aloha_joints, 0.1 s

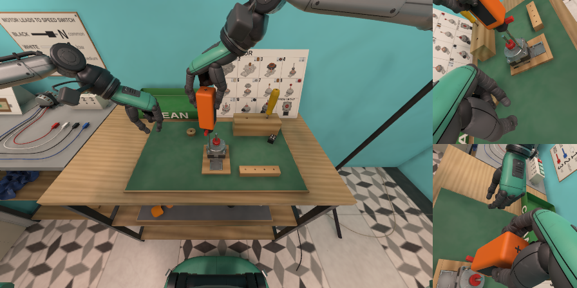R joints 122 34 -97 100 115 -57 -7, 471 26 254, -2 0 -100, 33 94 0, 35, tips 12 21 124, 23 70 125, 5 72 125, -10 43 56, -22 42 51. L joints 116 66 -106 104 122 -60 -46, 487 200 153, 0 0 -100, -26 97 0, 7, tips 15 -31 125, 16 -62 126, 7 -44 74, -10 -40 66, -22 -39 60. Torso joints 224. Base. Head 0 39. Camera 150 0 453, 67 0 -74, 0 -100 0
[2.016, 1.155, -1.846, 1.813, 2.130, -1.049, -0.794, 0.07, 0.015, -0.031, 0.125, 0.016, -0.062, 0.126, 0.007, -0.044, 0.074, -0.010, -0.040, 0.066, -0.022, -0.039, 0.060, 2.129, 0.601, -1.690, 1.744, 2.011, -0.990, -0.115, 0.37, 0.012, 0.021, 0.124, 0.023, 0.070, 0.125, 0.005, 0.072, 0.125, -0.010, 0.043, 0.056, -0.022, 0.042, 0.051, 0.224, 0.000, 0.000, 0.000, 0.002, 0.682]

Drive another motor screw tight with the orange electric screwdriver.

[2.017, 1.156, -1.846, 1.814, 2.130, -1.049, -0.794, 0.07, 0.015, -0.031, 0.124, 0.016, -0.062, 0.126, 0.007, -0.044, 0.074, -0.010, -0.040, 0.066, -0.021, -0.039, 0.060, 2.131, 0.602, -1.688, 1.744, 2.013, -0.993, -0.116, 0.21, 0.019, 0.067, 0.104, 0.021, 0.046, 0.117, 0.005, 0.048, 0.114, -0.010, 0.043, 0.056, -0.021, 0.041, 0.052, 0.224, 0.000, 0.000, 0.000, 0.001, 0.682]
